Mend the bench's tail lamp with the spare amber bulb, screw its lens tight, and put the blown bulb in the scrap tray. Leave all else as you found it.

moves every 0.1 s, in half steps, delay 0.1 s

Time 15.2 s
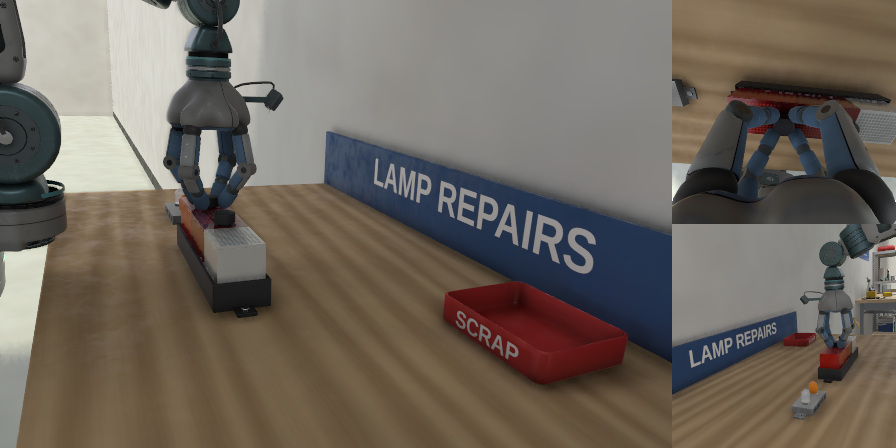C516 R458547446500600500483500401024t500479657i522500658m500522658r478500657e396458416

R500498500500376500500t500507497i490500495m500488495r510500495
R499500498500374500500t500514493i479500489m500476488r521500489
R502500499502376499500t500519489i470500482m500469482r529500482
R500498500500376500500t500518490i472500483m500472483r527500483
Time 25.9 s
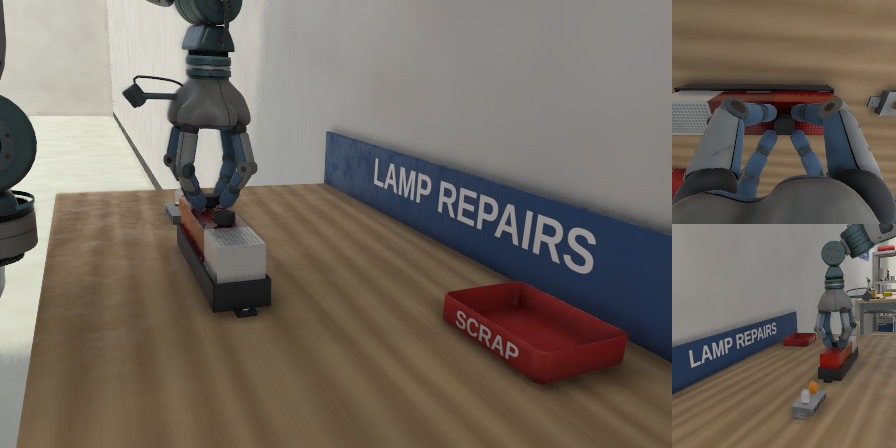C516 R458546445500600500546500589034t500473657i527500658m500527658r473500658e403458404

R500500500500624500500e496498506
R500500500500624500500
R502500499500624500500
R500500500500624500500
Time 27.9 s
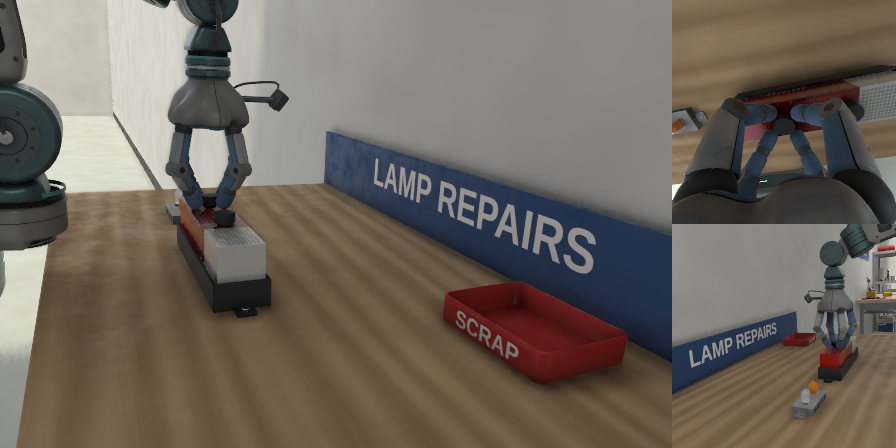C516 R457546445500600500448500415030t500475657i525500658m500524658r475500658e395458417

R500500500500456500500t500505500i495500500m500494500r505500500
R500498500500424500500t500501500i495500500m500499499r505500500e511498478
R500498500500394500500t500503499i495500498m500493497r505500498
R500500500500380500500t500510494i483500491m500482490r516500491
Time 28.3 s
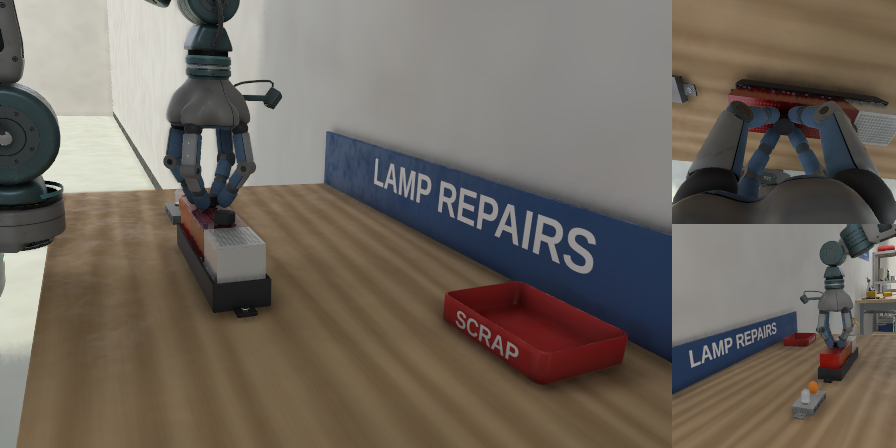C516 R458546445500600500486500401025t500478658i521500659m500522659r478500658e396458415

R500500500500378500500t500517490i474500484m500472484r526500484
R500498500500378500500t500519489i471500481m500469481r529500482
R500496500500376500500i472500482m500470482
R500496500500376500500t500518491
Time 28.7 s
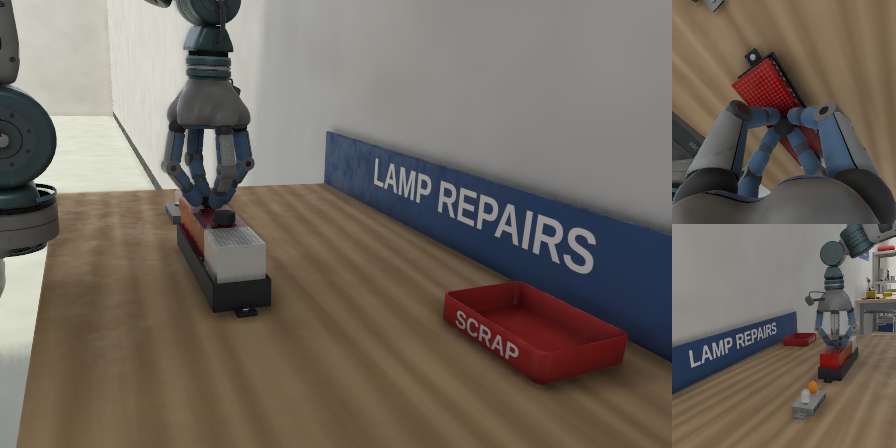C516 R458546445500600499568500426021t500480656i520500657m500520657r480500657e399458411

R500496500500378500500
R500496500501378502500
R500494500501378502500
R500494500500376500500
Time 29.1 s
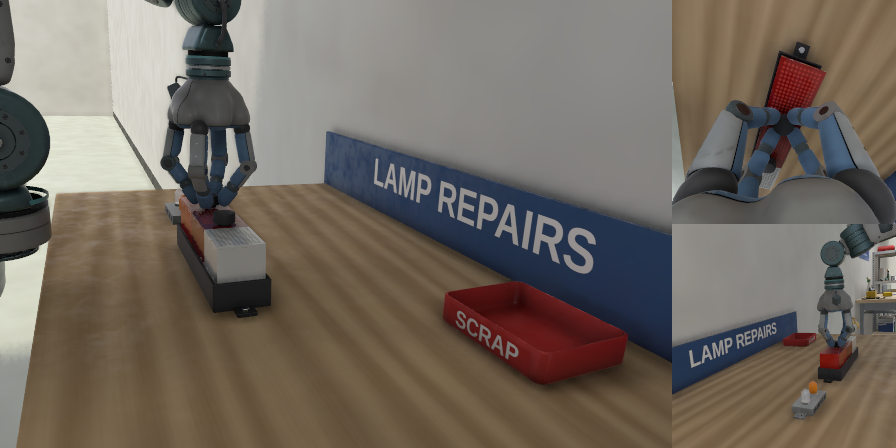C516 R458546446500600500600500506021t500480656i520500657m500520657r480500657e401458407

R500494500500376500500
R500494500500378500500
R500494500500378500500
R500494500500378500500
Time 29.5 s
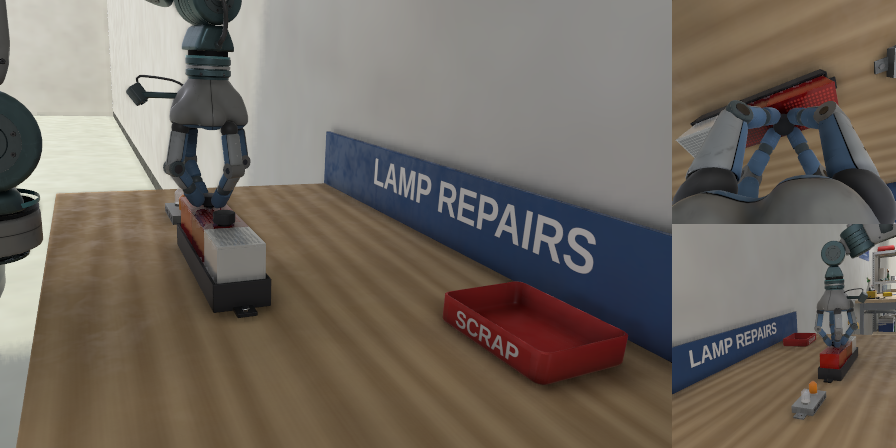C516 R458546446500600500567500574021t500480656i520500657m500520657r480500657e403458405

R500494500500376500500
R500494500500376500500
R500492500500378500500
R500492500500378500500
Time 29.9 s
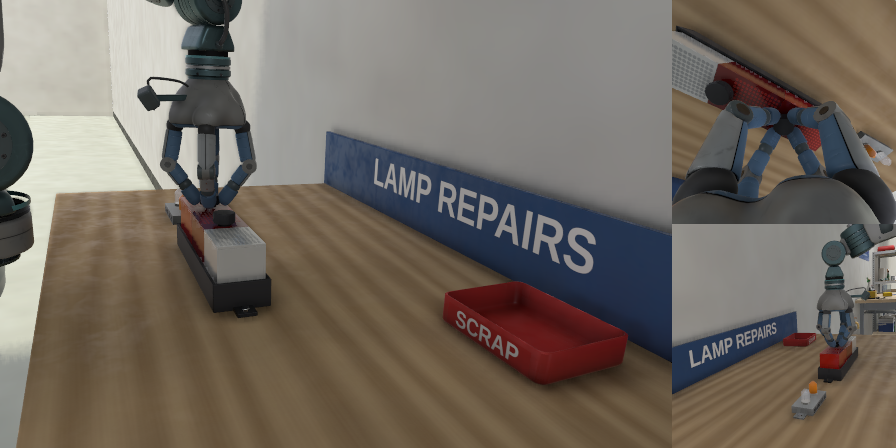C516 R457546445500600500475500597021t500480656i520500657m500520657r480500657e404458403

R500492500500378500500
R500492500500376500500
R500492500500376500500
R500492500502378499500
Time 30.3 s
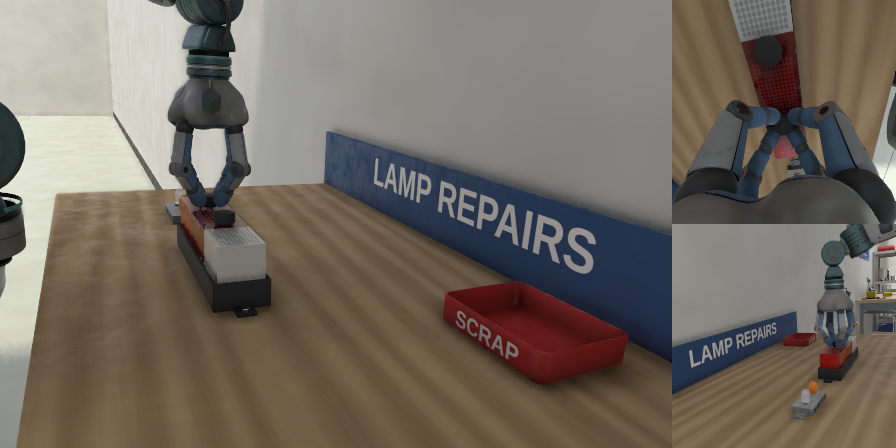C516 R458546445499600500409499542021t500480656i520500657m500520657r480500657e405458402

R500492500501386497500
R500492500501426497500
R500492500500470500500
hold
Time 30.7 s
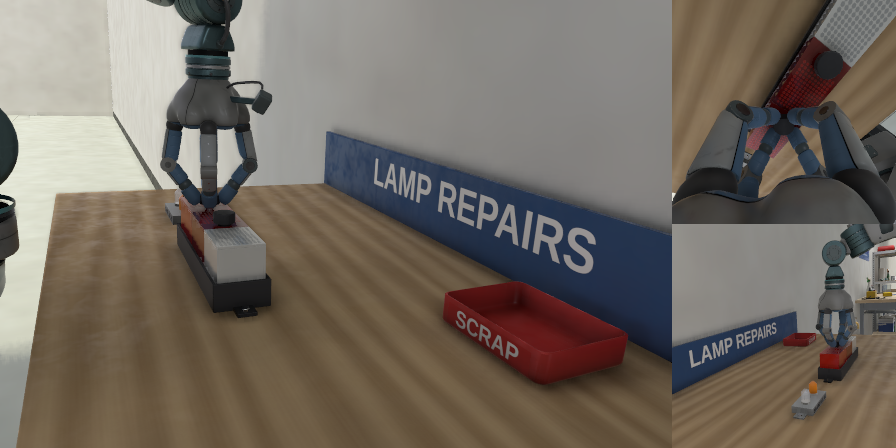C516 R458546445500600500402500478021t500480656i520500657m500520657r480500657e405458401

hold
R500496500499502498500t500513494i478500488m500477488r522500488
R500498500499506498500t500505498i492500496m500492496r508500496
R500498500500520500500t500499500i501500500m500501500r499500500
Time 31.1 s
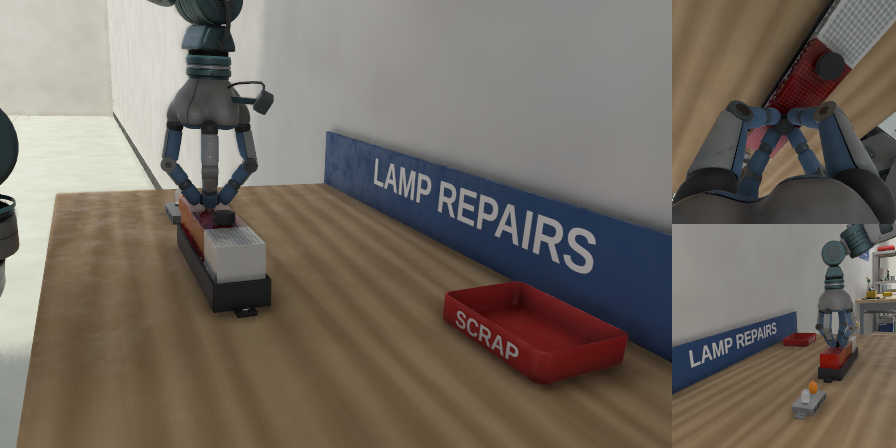C516 R458546445500600500403500478021t500480657i520500657m500520657r480500657e405458401

R500500500500538500500t500497500i503500500m500503500r497500500
R500500500500572500500t500495500i504500500m500504500r496500500
R500500500500604500500e501502497
R500500500500620500500t500499500
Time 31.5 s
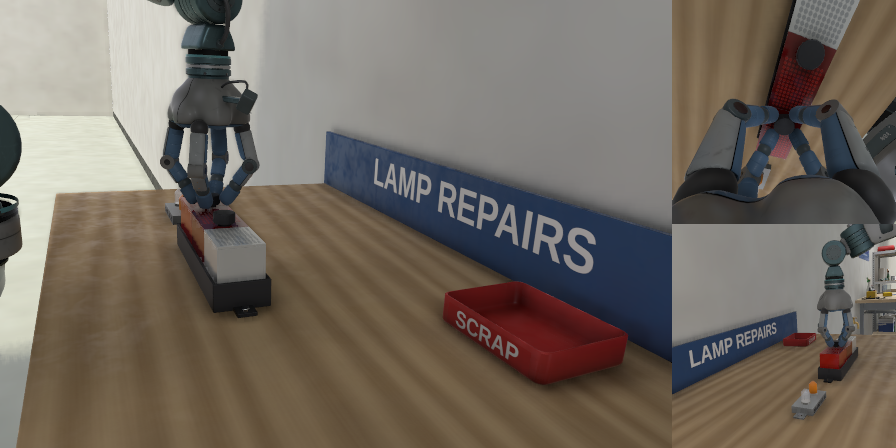C516 R458546446500600500401500516029t500476657i524500658m500524658r476500657e405458402

R499500498500624500500t500499500i502500500m500503500r498500500
R498500501500624500500i502500500r498500500
R498500501501624502500
R500500500501624502500t500499501
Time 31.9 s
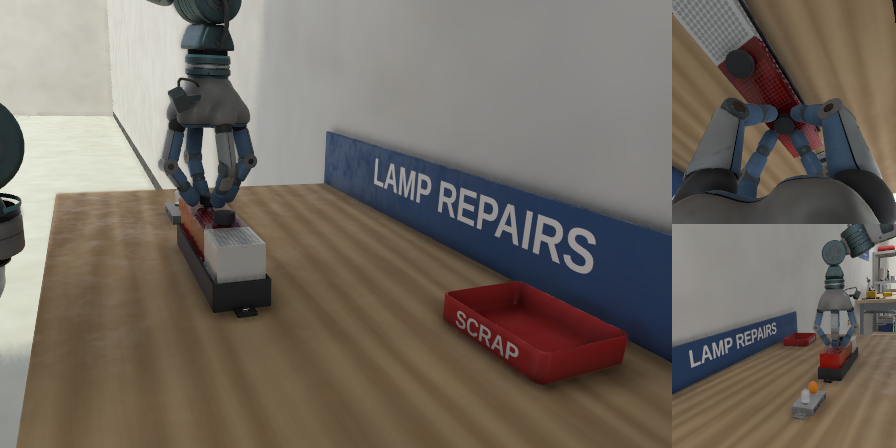C516 R458546446500600500450500587033t500474657i526500658m500526658r474500657e405458402

R500500500500626500500i501500500
R500500500500626500500
R500500500500624500500
R500500500501624502500
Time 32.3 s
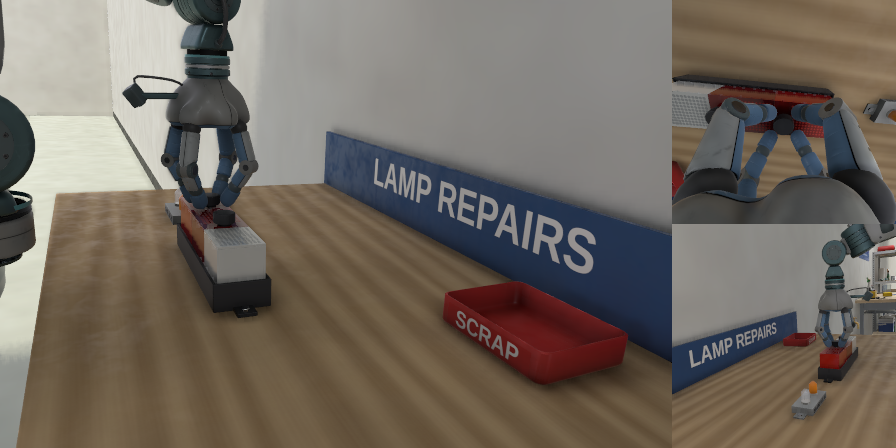C516 R458546446501600500537500593035t500473658i527500658m500527658r473500657e403458403

R500500500501624502500
R500500500500624500500
R500500500500624500500e497500508
R500500500500624500500
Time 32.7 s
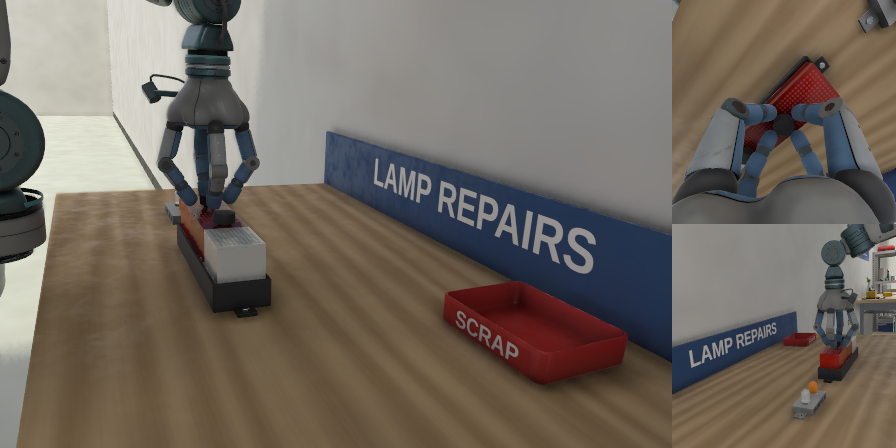C516 R457546446500600500596500530035t500473658i527500658m500527658r473500657e402458406

R501500497500624500500
R500500500500624500500
R500500500500624500500
R500498500500624500500
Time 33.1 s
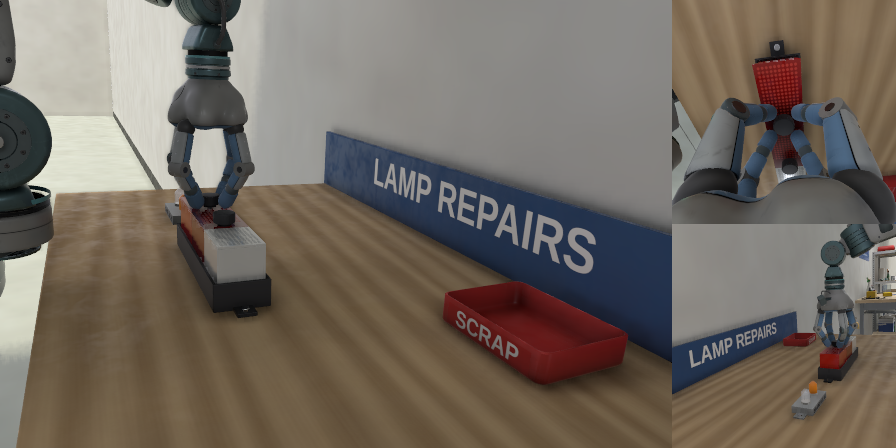C516 R458546446500600500583500444035t500473658i527500658m500527658r473500657e400458408

R500500500500624500500
R500500500500624500500e490500517
R500500500500624500500
R499500498500624500500
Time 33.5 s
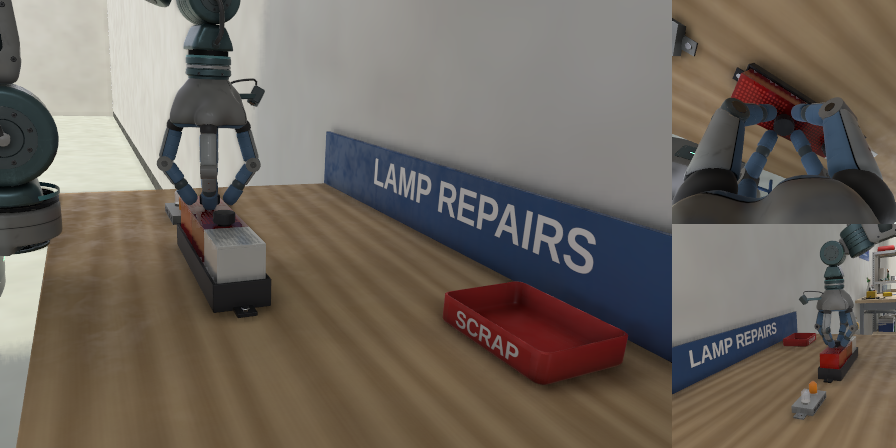C516 R458546445500600500508500400035t500473658i527500658m500527658r473500657e398458412

R498500501500616500500
R498498501500576500500
hold
R502500499
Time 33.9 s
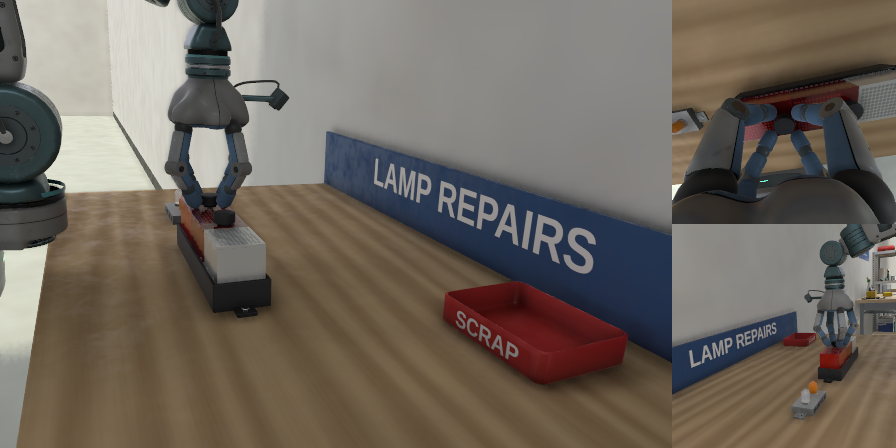C516 R457546445500600500444500417035t500473658i527500658m500527658r473500657e395458417

hold
hold
R500500500500496500500t500506500i495500500m500494500r505500500
R500500500500490500500
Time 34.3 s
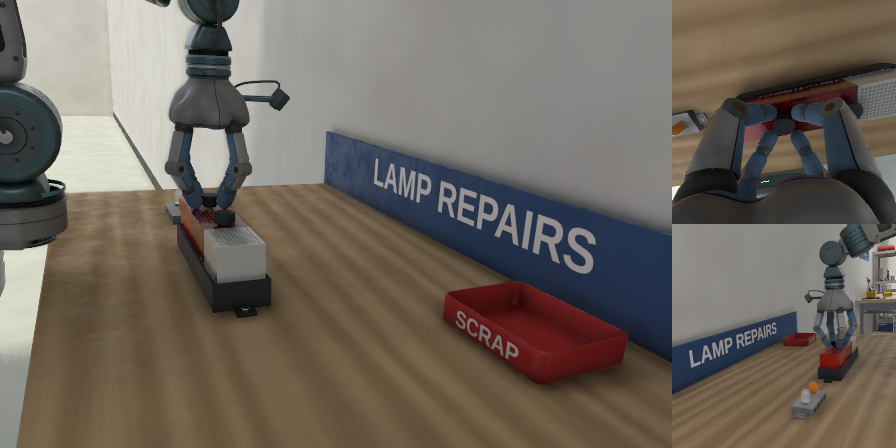C516 R458546445500600500445500417034t500474658i527500658m500527658r473500657e395458417

R500500500500476500500t500506500i495500500m500494500r505500500
R500500500500456500500t500506500i495500500m500494500r505500500
R500500500500422500500t500501499i495500500m500499499r501500500e511500478
R500500500500394500500t500503498i498500499m500497498r502500499
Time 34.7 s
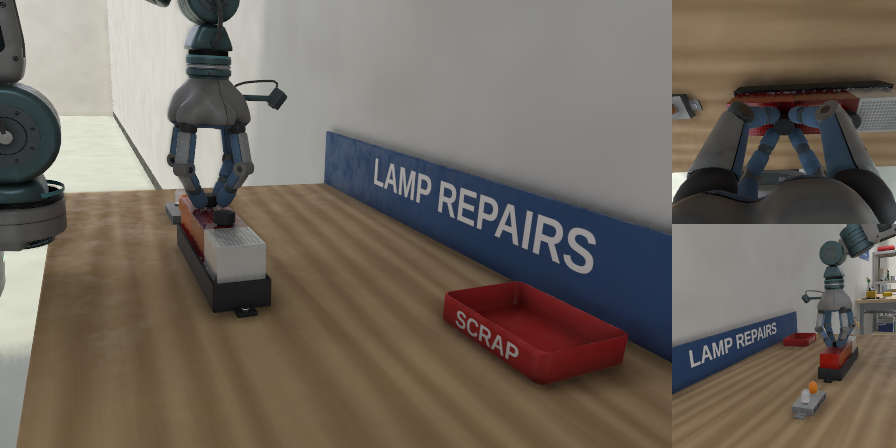C516 R458546445500600500460500408024t500479658i522500658m500522658r478500658e396458416

R499500498500380500500t500510495i488500494m500485493r513500494
R500498500500378500500t500517491i478500487m500475487r524500487
R500498500500378500500t500521488i471500482m500469481r530500482
R500498500500378500500t500521489m500470482
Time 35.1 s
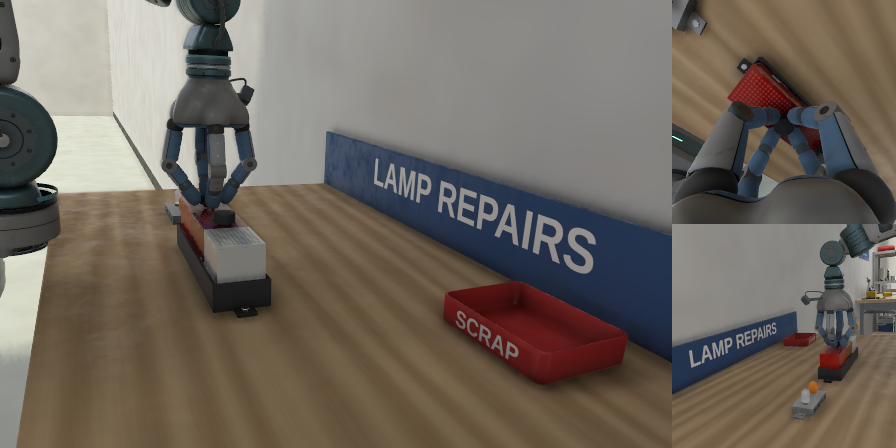C516 R458546446500600500548500412021t500480657i520500657m500520657r479500657e398458411

R500496500500378500500t500520489
R500496500500376500500
R500496500501376502500
R502496499501378502500
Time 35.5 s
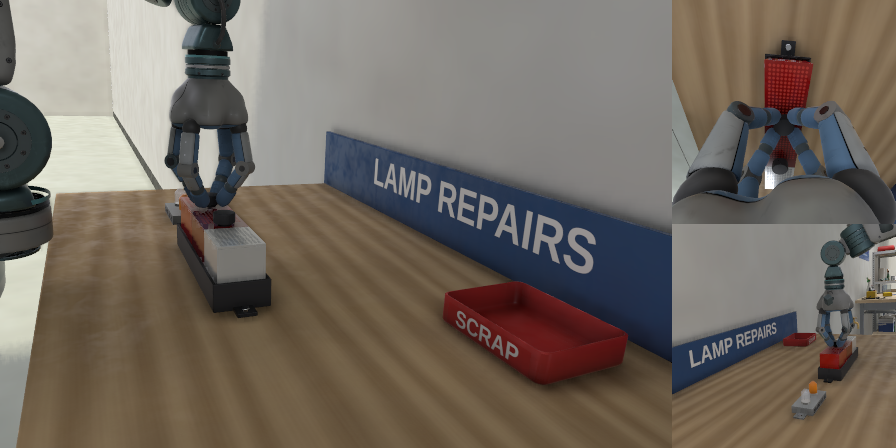C516 R457546446500600499598500482021t500481657i520500657m500520657r480500657e400458408

R502494499500378500500
R502494499502378499500
R502494499502376499500
R502494499500376500500
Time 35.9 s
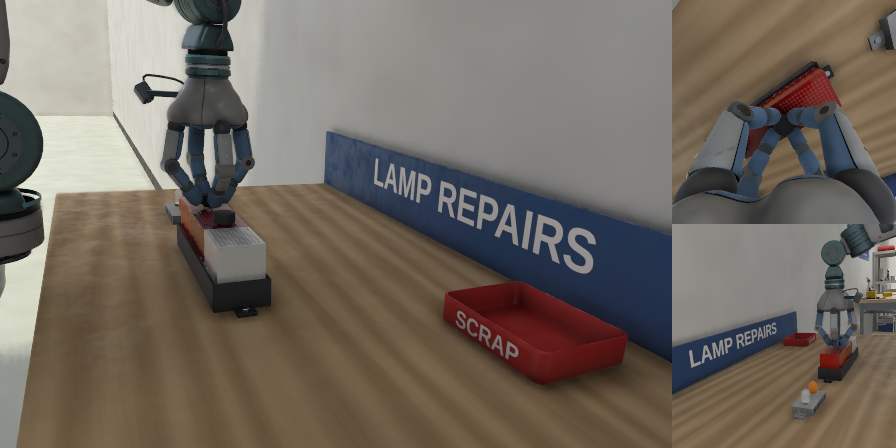C516 R457546445500600500576500564021t500481657i520500657m500520657r480500657e402458405

R500494500500378500500
R500494500500378500500
R500494500500378500500
R500492500500376500500
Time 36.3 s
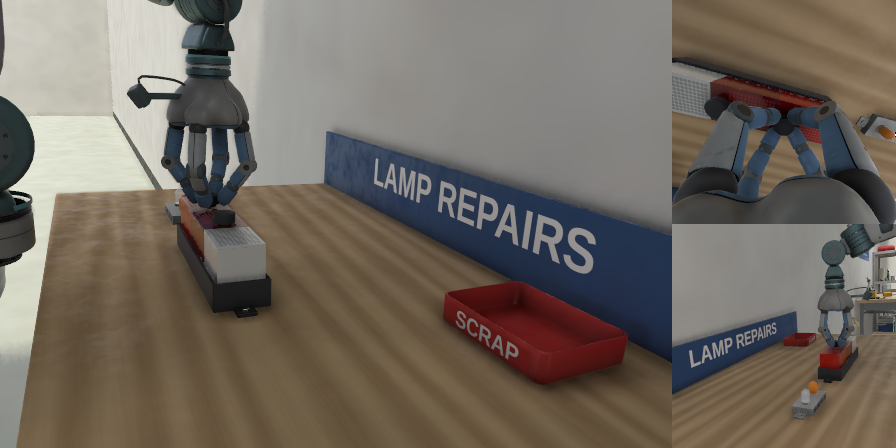C516 R457546445500600500499500600021t500481657i520500657m500520657r480500657e403458403

R500492500500376500500
R500494500499378498500
R500494500501378497500
R500498500500376500500
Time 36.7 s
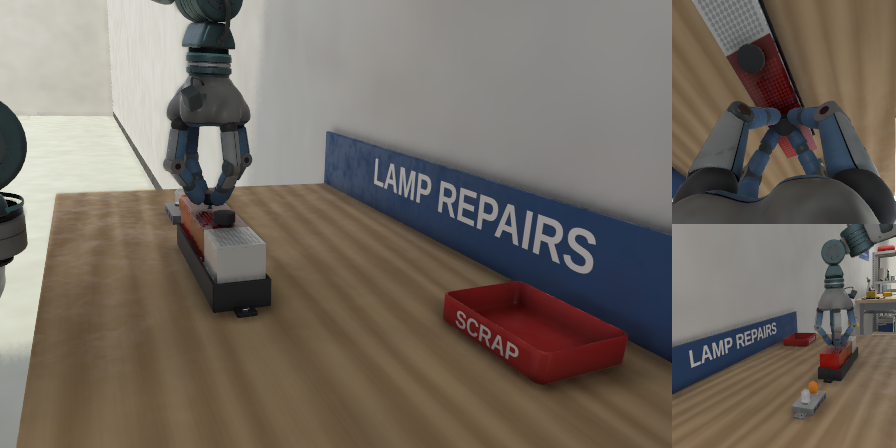C516 R458545445500600500422500562021t500481657i520500657m500520657r480500657e404458402

R500500500500376500500
R500500500500386500500
R499500498500428500500
R500500500500472500500
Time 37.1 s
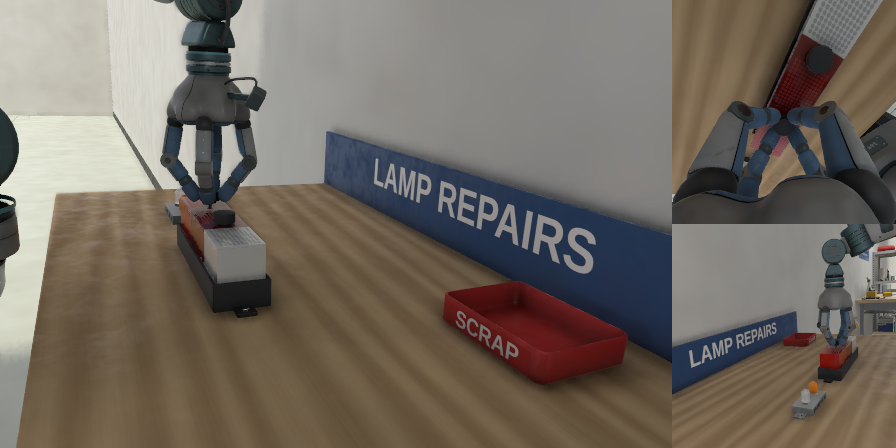C516 R458545445500600500401500485021t500481657i520500657m500520657r480500657e405458401

R501500502500494500500
hold
hold
R502486499500518500500
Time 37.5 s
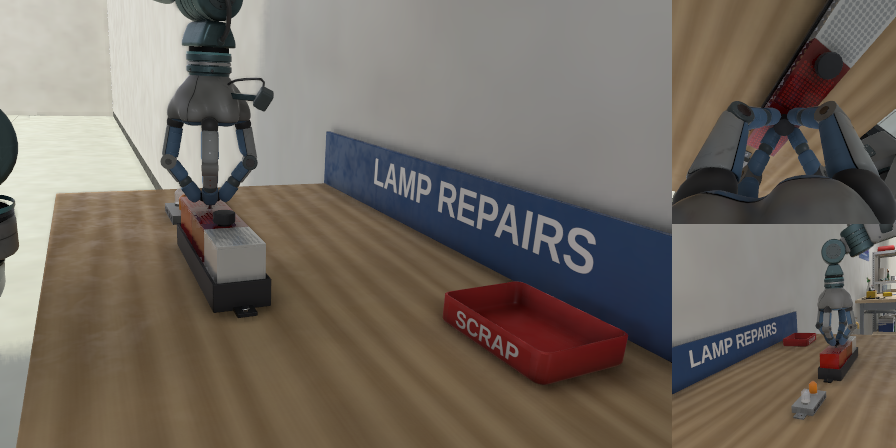C516 R458545446500600500402500478021t500481657i520500657m500520657r480500657e405458401

R505474502500536500500
R521472509500554500500
R539480516500568500500t500519490
R559490523500582500500e545508536
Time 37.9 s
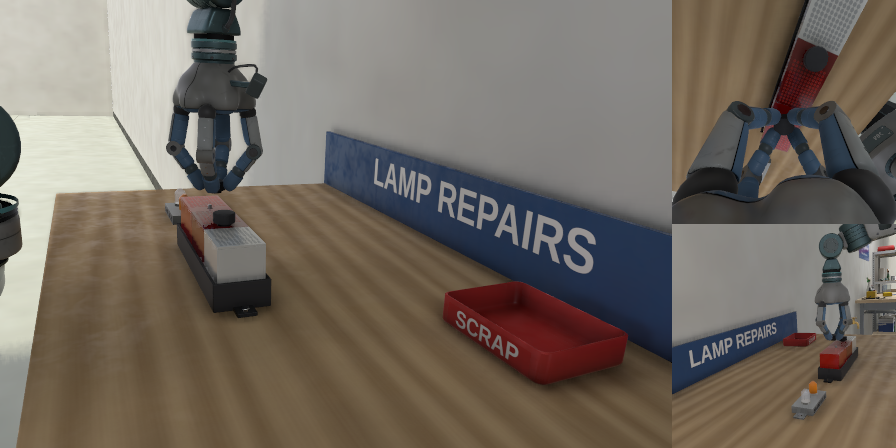C516 R461541447500600500400500508020t500481657i519500657m500520657r480500657e405458402

R572498529500592500500
R579506530500598500500
R576514532500600500500
R560530525500602500500
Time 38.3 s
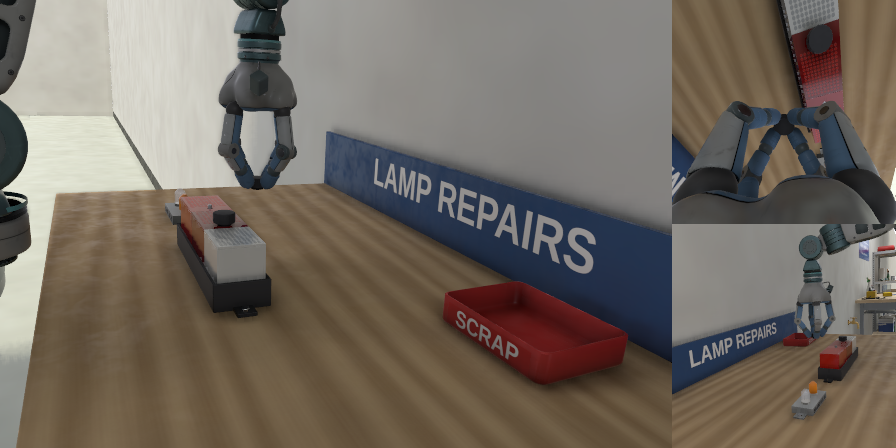C516 R474540452500600500420499561020t500481657i519500657m500520657r480500657e416460411

R546544518499604498500
R529560512499602498500
R514572507499598498500
R504572500500584500500
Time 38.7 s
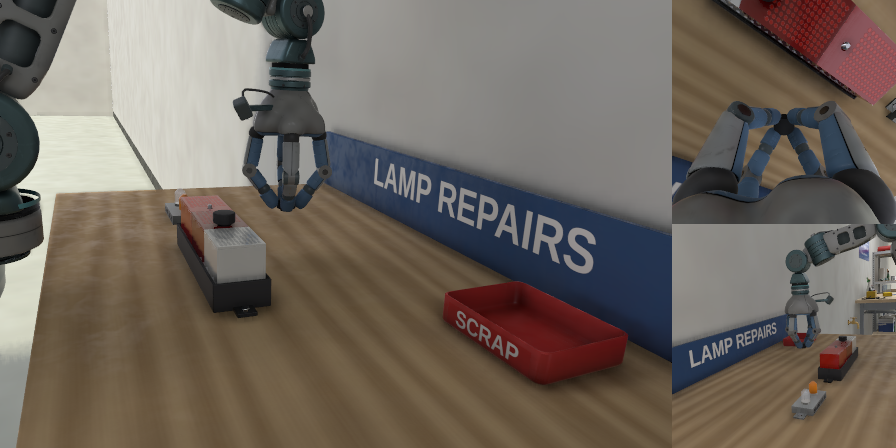C516 R484551456499600500491500600020t500481657i519500657m500520657r480500657e425463419

R499562498502568499500
R499546498501546497500
R498536501499526498500
R500526500500510500500
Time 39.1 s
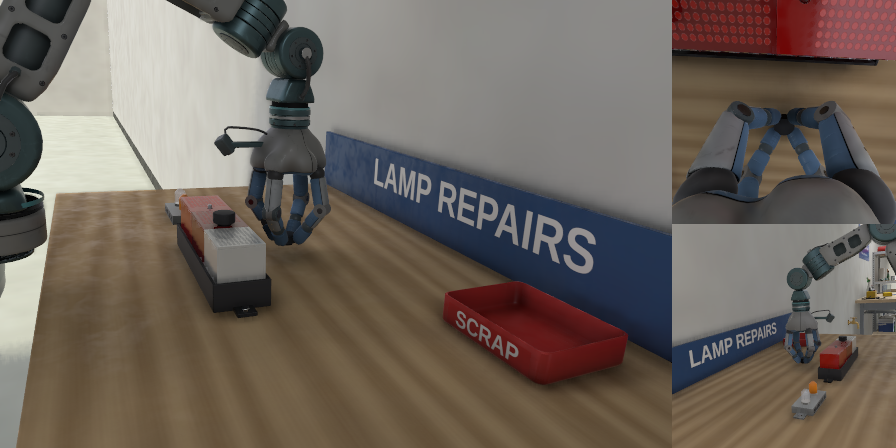C516 R484563456500600500534500594020t500481657i519500657m500520657r480500657e429465422

R500520500
R499510498
hold
hold
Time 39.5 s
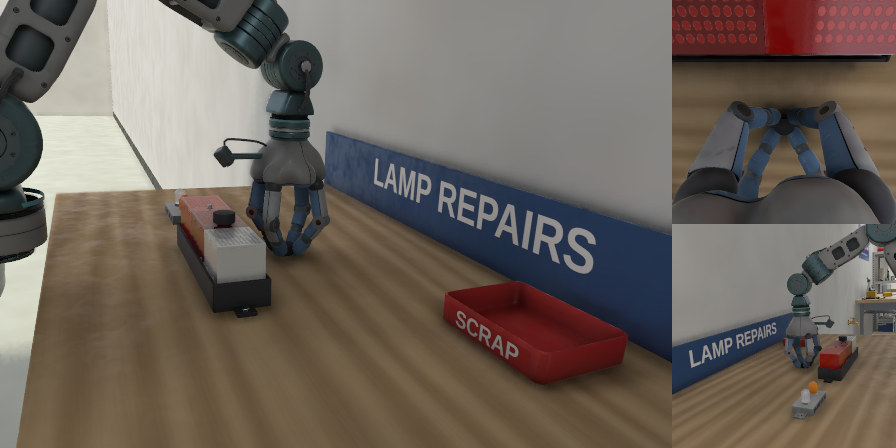C516 R484566456500600500536500593020t500481657i519500657m500520657r480500657e430466423

Rt500509496i485500493m499484492r515500492
Rt500501500i499500500m500501500r499500500
Rt500498500i502500500m500502500r498500500
R500502500t500496500i504500500m500504500r496500500
Rt500492500i508500500m500508500r493500500
Rt500491500i509500500m500508500r491500500
Rt500494500i506500500m500505500r495500500
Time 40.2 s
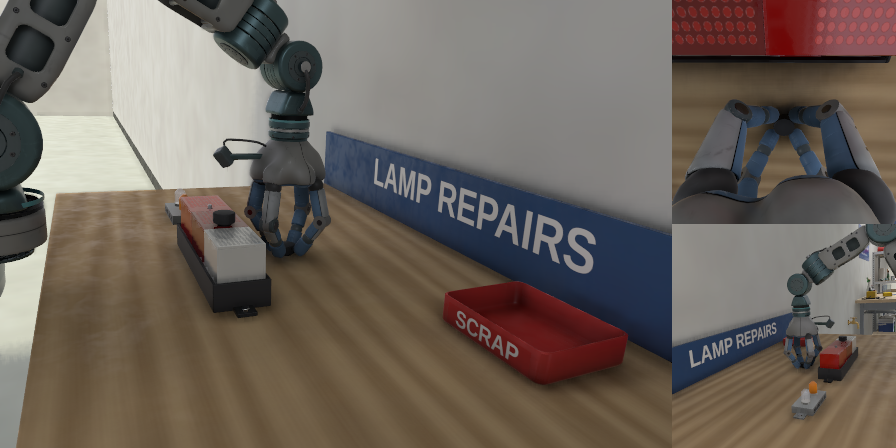C516 R484567456500600500536500593030t500476657i524500657m500525658r476500657e430466423

hold
R500492500500510500500
R500480500500528500500
R500462500500554500500
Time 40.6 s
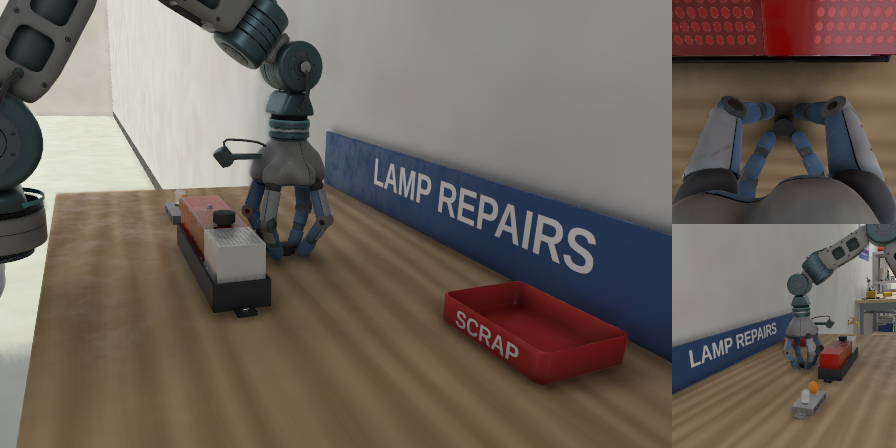C516 R484566456500600500538500592040t500470657i530500657m500530658r470500657e430466423

R501446502500580500500e481490490
R500434500500598500500e479488491
R498430496500606500500
R497432493500608500500
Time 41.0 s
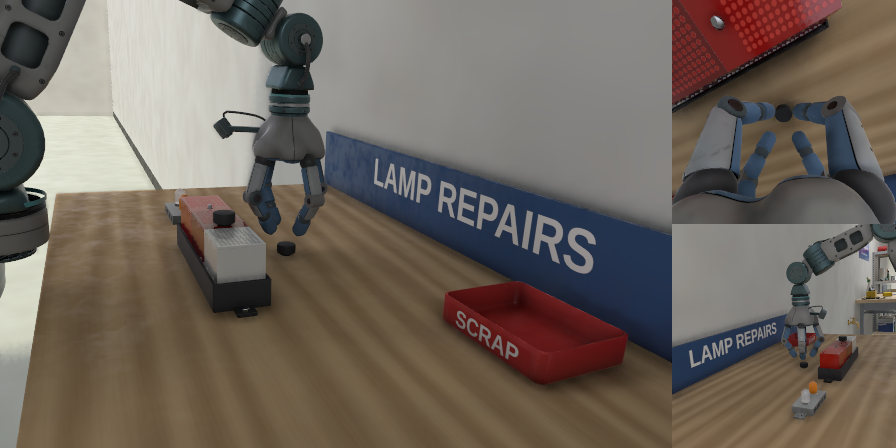C516 R484558456500600500573500568040t500470657i530500657m500530658r470500657e426464422

R492440486501608502500
R488452477501610502500
R483462468498610501500
R477474460498610501500
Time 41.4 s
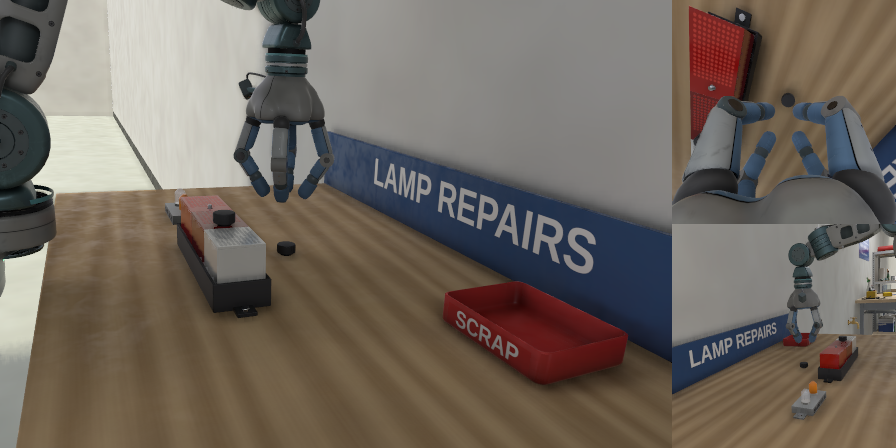C516 R483543453500600501599500487040t500470657i530500657m500530658r470500657e420460421

R471484449500610500500
R468492442500610500500
R465496436501610502500e454494473
R465498435501608502500e454496473
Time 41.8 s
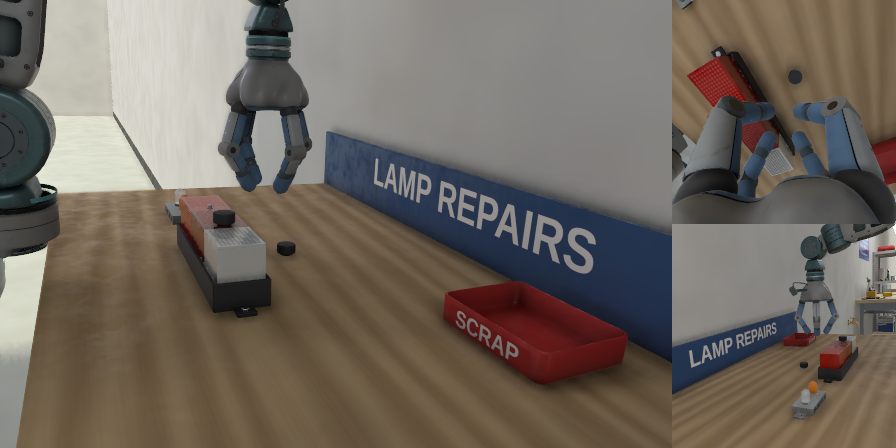C516 R477539443501600500560500420040t500470657i530500657m500530658r470500657e411458417

R466500432500608500500
R467504440498606501500
R471512451499604503500
R479522465499594503500
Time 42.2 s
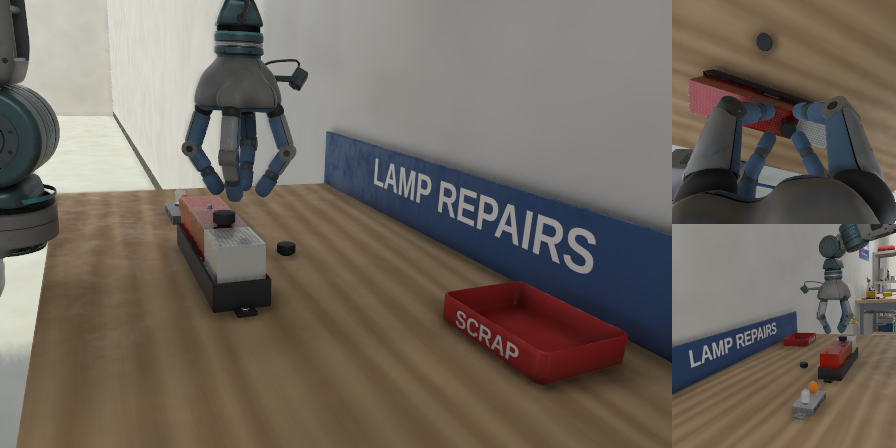C516 R470539430501600500487500401040t500470657i530500657m500530658r470500657e401458413

R490532480500580500500
R495532493500562500500
R499526498498542501500
R500516500498522501500
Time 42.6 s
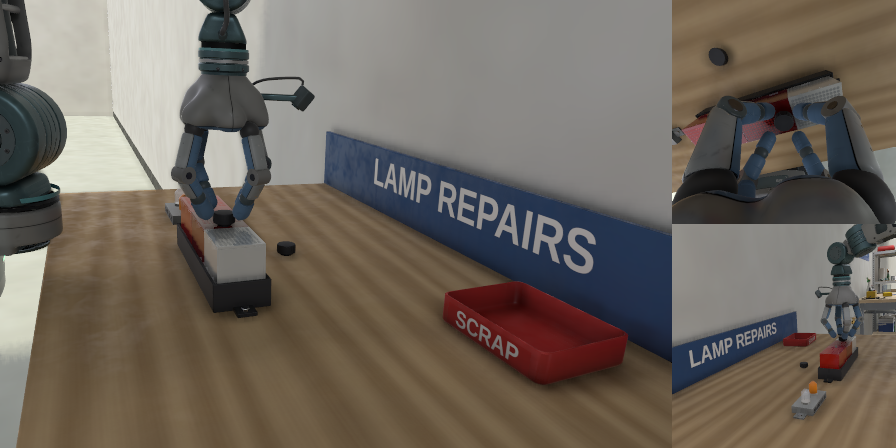C516 R467545425500600501434500425040t500470657i530500657m500530658r470500657e399458416

hold
R500500500499502498500
hold
hold
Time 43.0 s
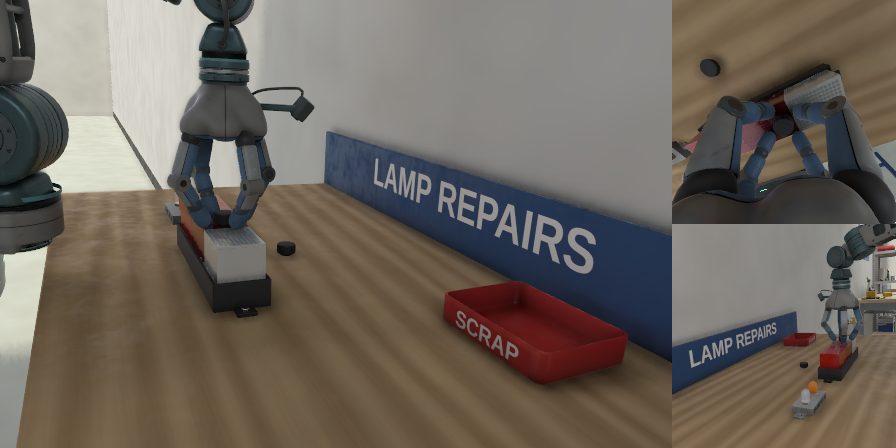C516 R467547425500600500426500432040t500470657i530500657m500530658r470500657e399458417

Rt500504500i496500500m500494500r504500500
hold
Rt500504500i496500500r504500500
Rt500505500i496500500m500494500r504500500
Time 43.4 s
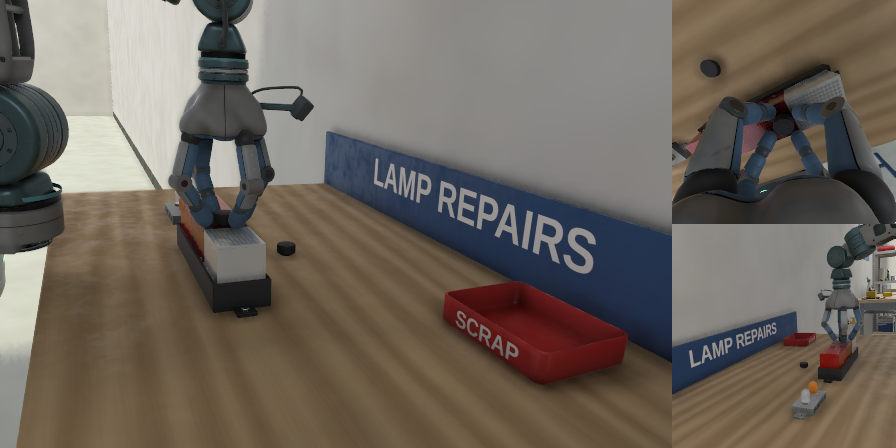C516 R467547425500600500426500432034t500473657i527500657m500526658r473500657e399458417

Ri496500500m500494500r504500500
Rt500505500i496500500m500494500r504500500
Rt500505500i496500500m500499499r504500500
Rt500499500i496500500m500500499r505500500
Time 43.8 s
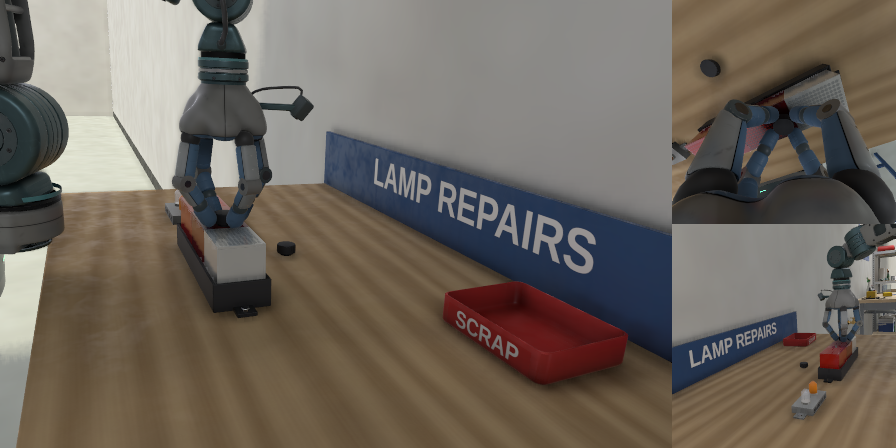C516 R467547425500600500426500432025t500477657i523500657m500521658r477500657e399458417

Rt500499500i495500500r499500500
Rt500509496i489500495m500485494r512500495
Rt500526486i466500477m500462476r535500477
Rt500532480i458500467m500455466r544500467
hold
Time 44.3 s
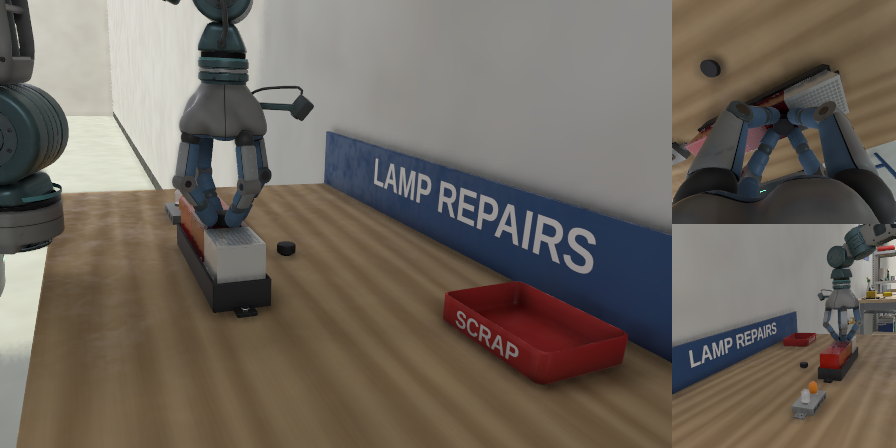C516 R467547425500600500426500432021t500480657i519500657m500520657r479500657e399458417

Rt500529481
Ri460500469
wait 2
R500500500500478500500
R500500500500450500500e503500481
R500498500500416500500
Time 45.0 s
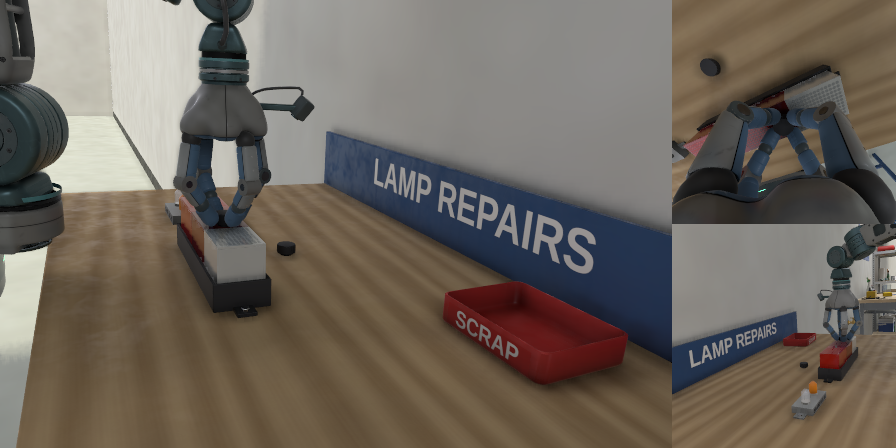C516 R467547425500600499430500428020t500481656i519500657m500519657r479500657e399458416

R501498502502392499500t500532478i456500463m500452460r546500461
R501498502502380499500t500535475i453500457m500449453r550500455
R498498501500378500500t500538471i450500450m500446446r553500448
R498498501500378500500
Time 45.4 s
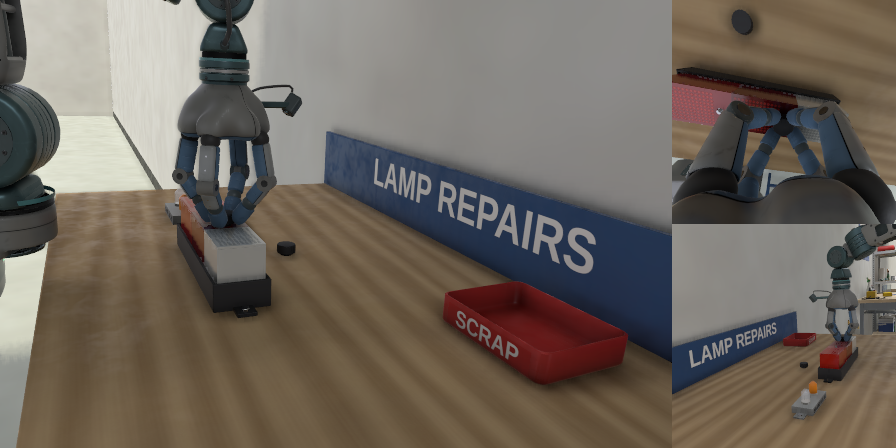C516 R467547425500600500494500400020t500481656i518500656m500519657r479500657e400458411

R498498501500376500500
R498496501501376502500e507500469
R497496499501378502500
R497496499503378501500
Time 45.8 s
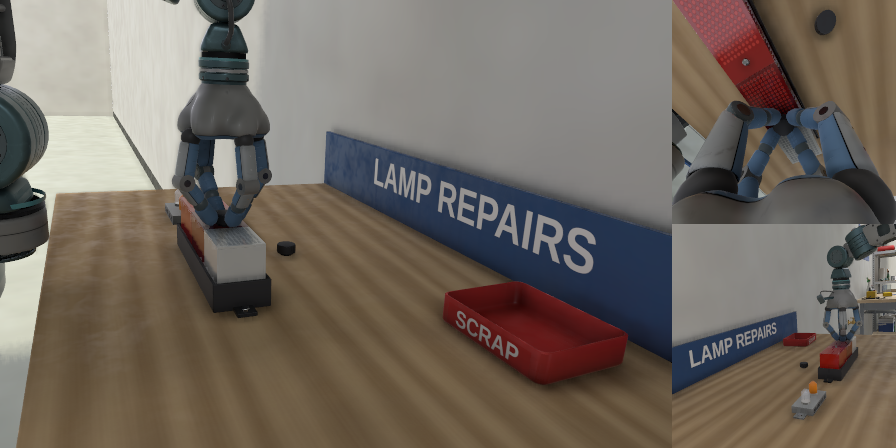C516 R467547425500600499573499432019t500481656i518500656m500519657r479500657e401458406

R497496499502378499500
R497496499500376500500
R499494498500378500500
R499494498500378500500
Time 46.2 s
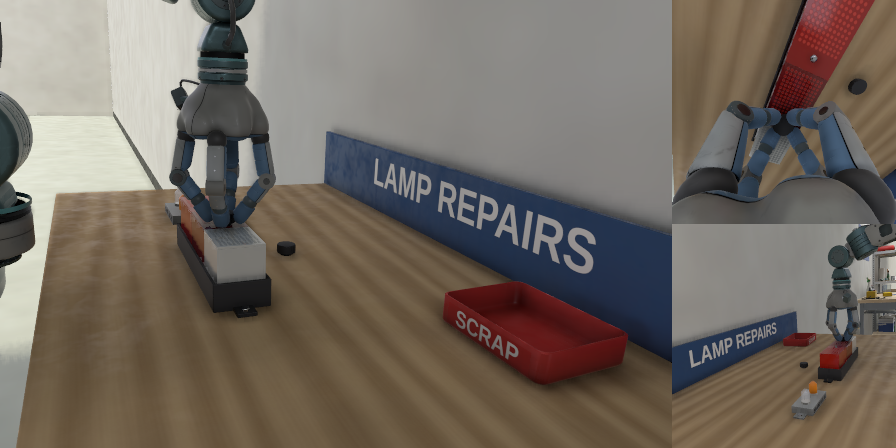C516 R467547425500600500599500514019t500481656i518500656m500519657r480500657e402458402

R498494496500378500500
R499494498500378500500
R501494497500378500500
R501494497500376500500
